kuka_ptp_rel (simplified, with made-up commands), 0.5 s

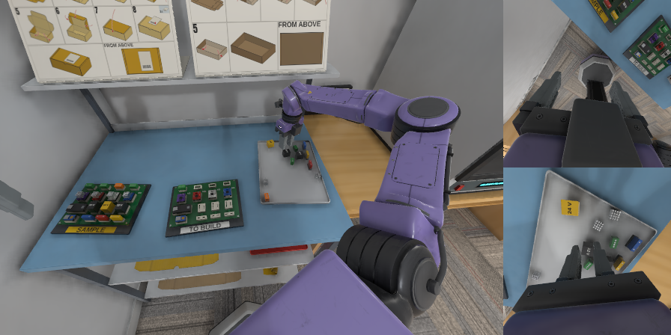R joints 136 67 30 85 82 88 -19, 514 -496 66, 4 -1 -100, 1 -100 1, 26. L joints 152 43 54 100 -8 -118 84, 442 210 309, 0 0 -100, 0 -100 0, 94. Torso joints 656. Base. Head -35 48. Camera 115 -46 571, 55 -39 -74, -58 -82 0

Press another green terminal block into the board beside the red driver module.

R: PTP_REL {A1 -1.01, A2 2.23, A3 -0.31, A4 -3.72, A5 -0.39, A6 -1.12, A7 10.05}
